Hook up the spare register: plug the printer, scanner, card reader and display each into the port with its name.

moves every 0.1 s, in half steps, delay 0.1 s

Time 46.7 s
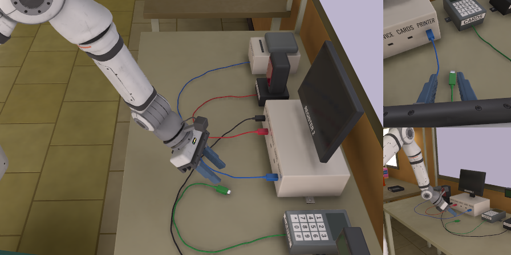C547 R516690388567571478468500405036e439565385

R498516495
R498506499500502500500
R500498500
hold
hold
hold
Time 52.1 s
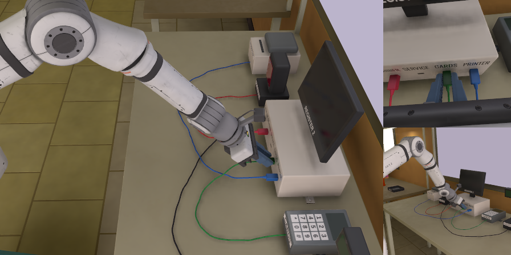C547 R549691401570572501503499400015e449581380

R496500501
hold
hold
R496500499500500500530
hold
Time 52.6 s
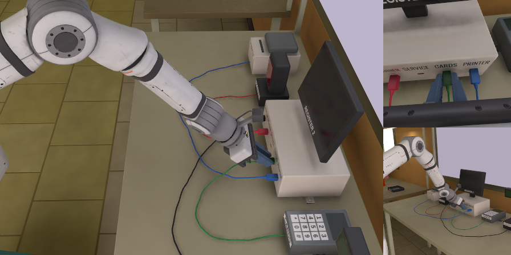C547 R549691401571570501502500400015e449581381

hold
hold
hold
hold
R497496501
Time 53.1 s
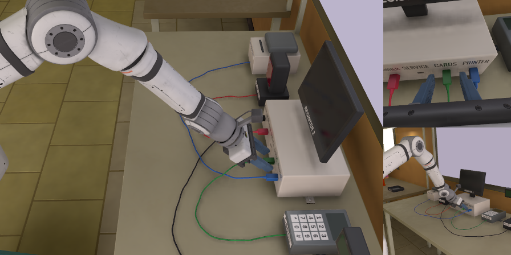C547 R548691401571570501502500400045e449580381

R487486500
R475472500
R460454499499500502500
R448442499
R443434499
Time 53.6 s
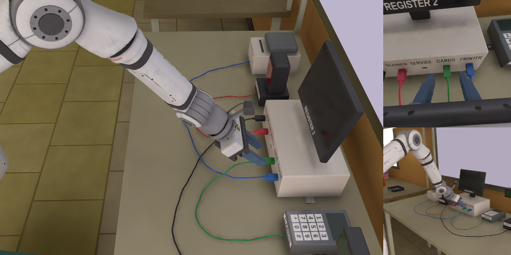C547 R541684401571571501502499400045e446573380

R445434500
R454442499499500502500
R463454498
R473466499
R481478500
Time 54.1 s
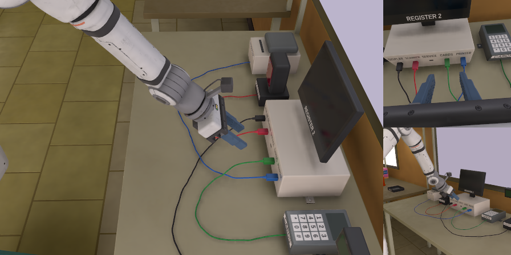C547 R529669401570571501502499400045e435556379

R489488501
hold
hold
hold
hold
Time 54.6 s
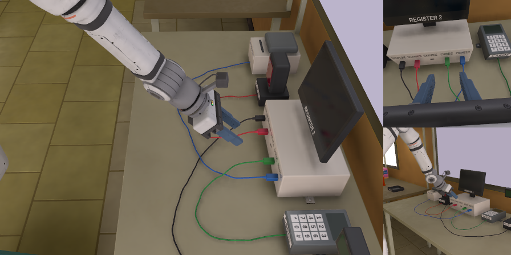C547 R527666401570571501502499400045e432552379

hold
hold
hold
hold
hold
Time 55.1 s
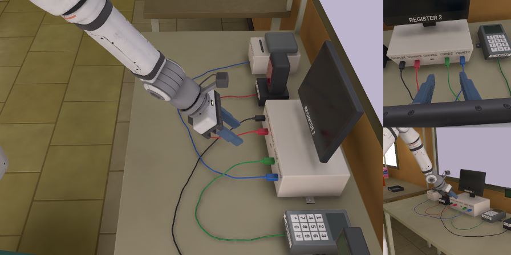C547 R527666401570571501502499400045e432552379

done
